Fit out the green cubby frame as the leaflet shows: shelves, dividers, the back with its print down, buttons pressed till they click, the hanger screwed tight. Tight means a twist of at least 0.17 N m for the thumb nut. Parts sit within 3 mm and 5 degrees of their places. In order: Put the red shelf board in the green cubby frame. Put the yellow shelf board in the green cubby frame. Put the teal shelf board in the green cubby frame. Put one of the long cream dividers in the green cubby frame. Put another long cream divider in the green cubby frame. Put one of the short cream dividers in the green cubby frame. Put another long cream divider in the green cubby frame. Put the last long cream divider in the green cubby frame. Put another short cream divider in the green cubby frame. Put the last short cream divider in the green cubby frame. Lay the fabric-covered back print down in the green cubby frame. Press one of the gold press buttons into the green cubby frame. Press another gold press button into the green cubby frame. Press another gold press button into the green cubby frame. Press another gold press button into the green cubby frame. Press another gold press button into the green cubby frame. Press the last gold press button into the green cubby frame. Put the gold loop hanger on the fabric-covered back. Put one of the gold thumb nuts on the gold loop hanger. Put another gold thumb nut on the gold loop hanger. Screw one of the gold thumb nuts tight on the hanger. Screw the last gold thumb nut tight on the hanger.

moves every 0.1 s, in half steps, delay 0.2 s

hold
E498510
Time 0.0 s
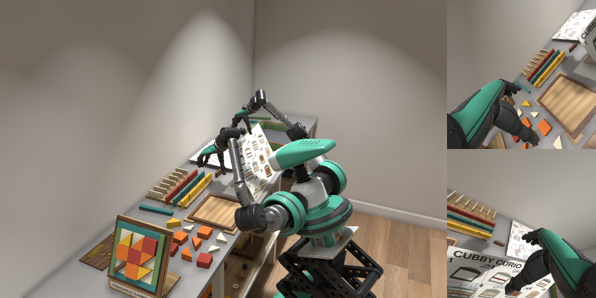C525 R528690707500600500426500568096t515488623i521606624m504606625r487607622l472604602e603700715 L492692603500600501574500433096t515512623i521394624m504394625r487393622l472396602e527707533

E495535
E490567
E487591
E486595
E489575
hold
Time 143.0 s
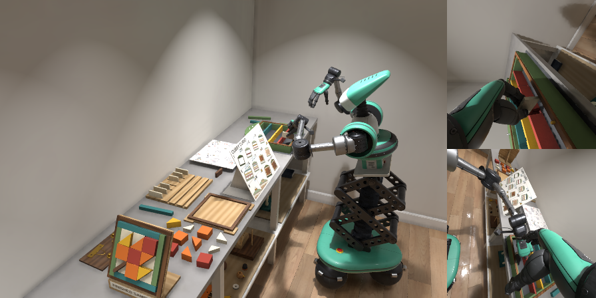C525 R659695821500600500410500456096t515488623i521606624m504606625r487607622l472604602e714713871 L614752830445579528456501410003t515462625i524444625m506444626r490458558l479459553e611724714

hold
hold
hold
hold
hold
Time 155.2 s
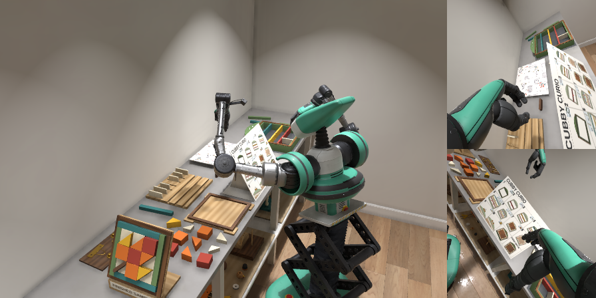C525 R614695729500600500400500503096t515488623i521606624m504606625r487607622l472604602e687713747 L506685699500600500503500400018t515470624i524437625m506437626r490459566l479461560e504696617

L476522510501506506500
L454544519502510511500
L439560527504512515500
L429572533504514518500
L426574535505516521500
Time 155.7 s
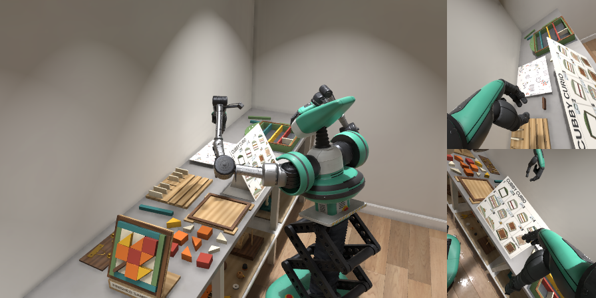C525 R615695729500600500400500503096t515488623i521606624m504606625r487607622l472604602e687713747 L500691702495600501498501400018t515470624i524437625m506437626r490459566l479461560e504699616

L424576534505516521500
L424576534505516521500
L424578534505516521500
L423578536506518522500
L423578536506516522500e502522511
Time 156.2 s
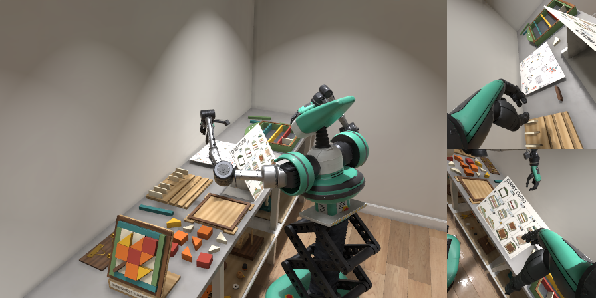C525 R615695729500600500400500504096t515488623i521606624m504606625r487607622l472604602e687713747 L480710711479598506484502401018t515470624i524437625m506437626r490459566l479461560e503706616

L423576536506516519500e503518520
L424576534505516521500
L423576536506518522500
L424578534506518522500
L427578534506516522500
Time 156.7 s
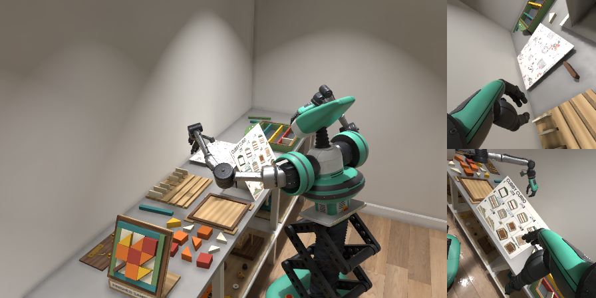C525 R615695729500600500400500504096t515488623i521606624m504606625r487607622l472604602e687713747 L459730720463592514469502405018t515470624i524437625m506437626r490459566l479461560e504712621

L440578528504512518500
L455574522503508512500
L475558511503504507500
L491540506
L499518502
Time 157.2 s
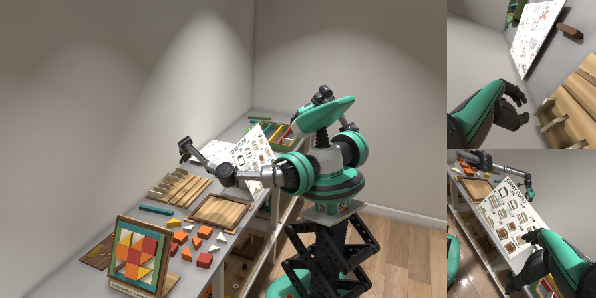C525 R615695729500600500400500504096t515488623i521606624m504606625r487607622l472604602e687713747 L444750727453586521458500409018t515470624i524437625m506437626r490459566l479461560e507717633

hold
hold
hold
L500508500
L498518499
L500530497
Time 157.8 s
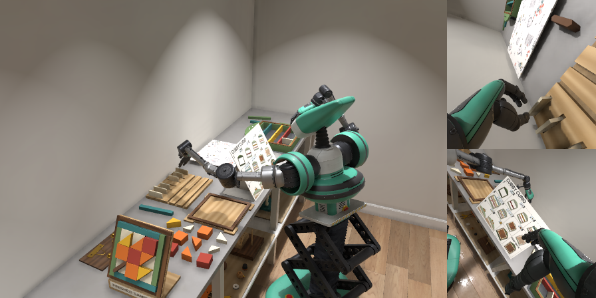C525 R615695729500600500400500503096t515488623i521606624m504606625r487607622l472604602e687713747 L443753727452585522458500409018t515470624i524437625m506437626r490459566l479461560e508719634

L500534497
L500536500
L500532500
L500522500
L500516500
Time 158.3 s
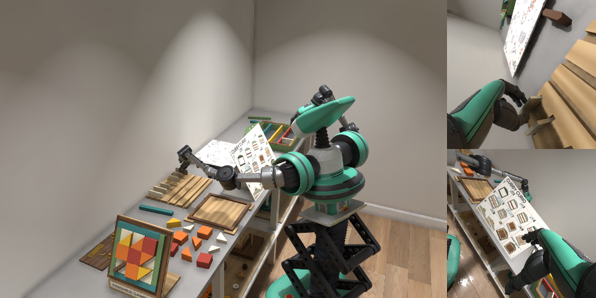C525 R615695729500600500400500504096t515488623i521606624m504606625r487607622l472604602e687713747 L443762727453585522458500409018t515470624i524437625m506437626r490459566l479461560e509722634

L500508500
hold
hold
Lt500496500i500505500m500506500
hold
Li499500500m500506500
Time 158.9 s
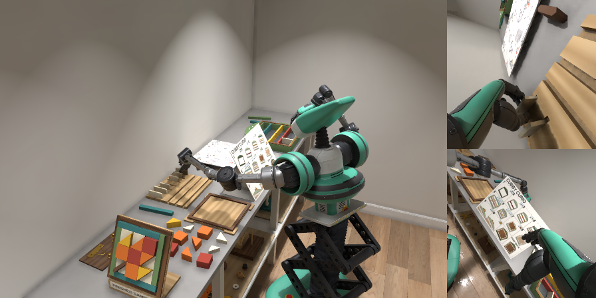C525 R615695729500600500400500504096t515488623i521606624m504606625r487607622l472604602e687713747 L443765727453585522458500409018t515470624i524437625m506437626r490459566l479461560e509724634

Lt500496500m500506499
Lm500506499
Lt500496500m500506500
Lt500499500i500502500m500501500
Lt500495498i500504499m499503498r500500499l500500499
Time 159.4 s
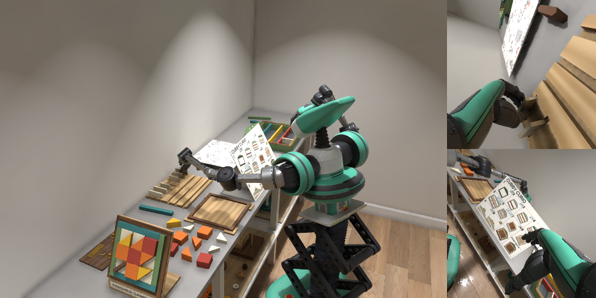C525 R615695729500600500400500504096t515488623i521606624m504606625r487607622l472604602e687713747 L443764727453585522458500409008t515464624i523437626m507445626r490459566l479461560e509724634

Lt500492497i500505499m499504497r500500497l500500497
Ll501500497
Lt501492498i500503499m500506497r500500497
Lt501493498r500500497l501499498
Ll500500498
Lr500500497l500500498
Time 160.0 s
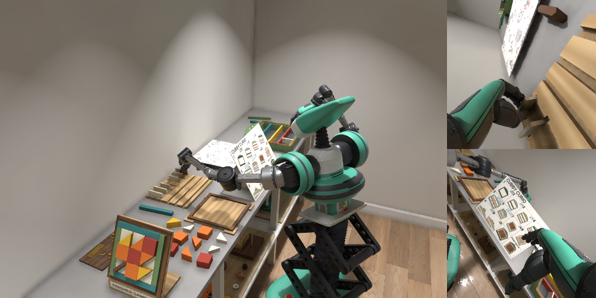C525 R615695729500600500400500503096t515488623i521606624m504606625r487607622l472604602e687713747 L443765727452585522458500409004t515463624i523443624m506445626r490459562l479461556e509724634

Ll500500498
Lr500499497l500499498
L501494498
L501486498
L500470500r499499499l500499498
L501452498
L508432496e489472485
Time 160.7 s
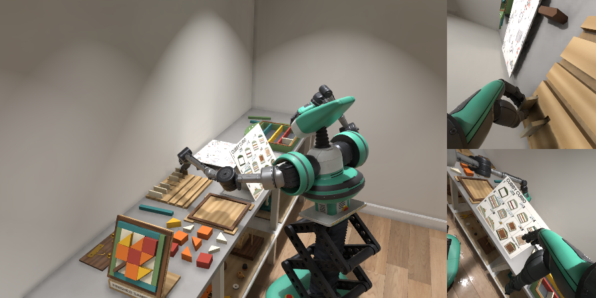C525 R615695729500600500400500503096t515488623i521606624m504606625r487607622l472604602e687713747 L443764727453585522458500409004t516463624i523443624m507445626r490459557l479460553e509723634

L517418493501500498500t499494498i499502500r500499499
L534410487499496492500
L548410481496490485500
L557410475496486482500
L561410473496486482500
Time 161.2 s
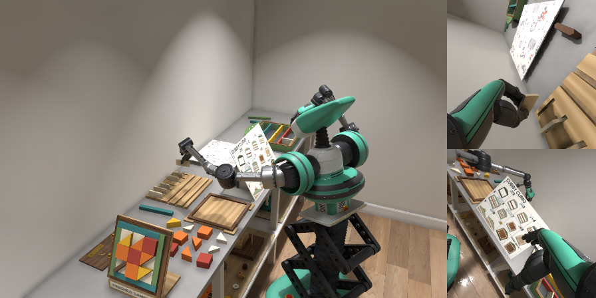C525 R615695729500600500400500503096t515488623i521606624m504606625r487607622l472604602e687713747 L446747725454586521459501409003t516463624i523442625m507446625r490457556l478459551e507718630

L564410472496486482500
L567410472496486482500
L567412472496486482500e495468479
L565412471496486482500e496464485
L564412472496486482500
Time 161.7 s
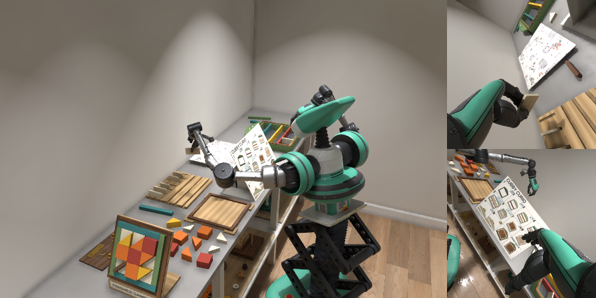C525 R615695729500600500400500503096t515488623i521606624m504606625r487607622l472604602e687713747 L462724719465593514471503404003t516463624i523442625m507446625r490457556l478459551e504712621

L566412473496486482500
L566412473496488482500
L566412473497488483500
L564412472497486483500
L565412471494486484500t498494498i500502499l500499500
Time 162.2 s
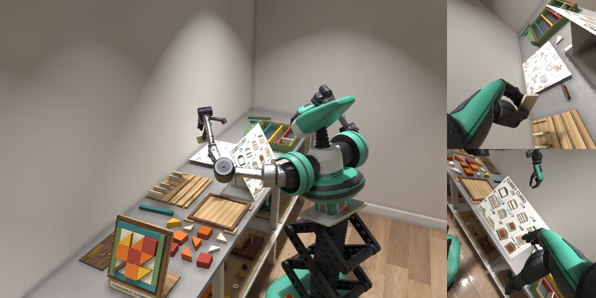C525 R615695729500600500400500504096t515488623i521606624m504606625r487607622l472604602e687713747 L479702712478597507483504402003t516463624i523442625m507446625r490457556l478459551e504703619

L565414471494486484500e507452517
L566414473496488482500e510452517
L560418474497488483500e511454515
L556422476496488485500
L544442480495490489500
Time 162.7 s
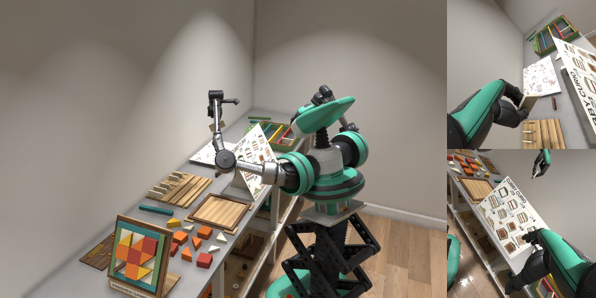C525 R615695729500600500400500504096t515488623i521606624m504606625r487607622l472604602e686713747 L496681705491600503496502400003t516463624i523442624m507446625r490457556l478458551e505693622

L529462487497494493500
L512482494
L503494500500500497500
L500498500
hold
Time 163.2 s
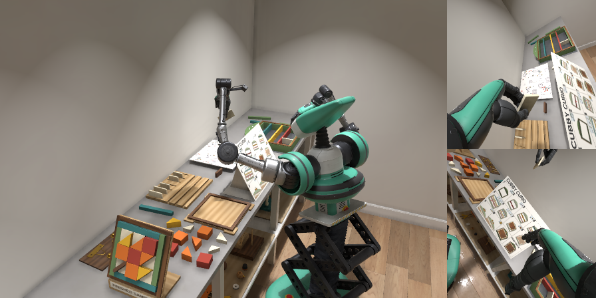C525 R615695729500600500400500503096t515488623i521606624m504606625r487607622l472604602e687713747 L506668700499600500503500400003t516463624i523443624m507446625r490457556l478458551e508686626

hold
hold
hold
L498500499
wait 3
B500498501
Lt498495498m499505498 B502491504
B504479509
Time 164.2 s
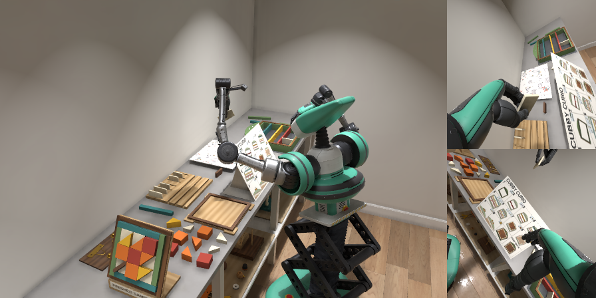C525 R615695729500600500400500503096t515488623i521606624m504606625r487607622l472604602e687713747 L506668700500600500503500400003t516463624i523443624m507446625r490457556l478458551e508686626

B507467514
B509457518
B511449522
B513442526
B514436529
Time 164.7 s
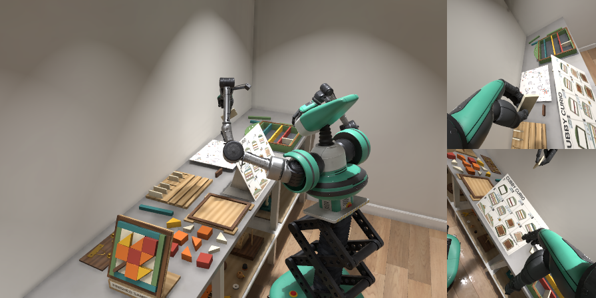C525 R619695737500600500400500500096t515488623i521606624m504606625r487607622l472604602e691713758 L512668705500600500506500400004t515463624i523443624m506446625r490457556l478458551e516686631

B515432530
B515430530
B516430530
B515433529
B514437528
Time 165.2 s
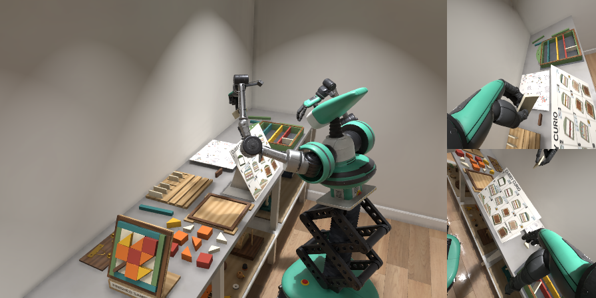C525 R630695761500600500400500490096t515488623i521606624m504606625r487607622l472604602e699713788 L526667718500600500516500401004t515463624i523443624m506446625r490457556l478458551e538686644

B512443525
B510450522
B508460517
B506471513
B504482508
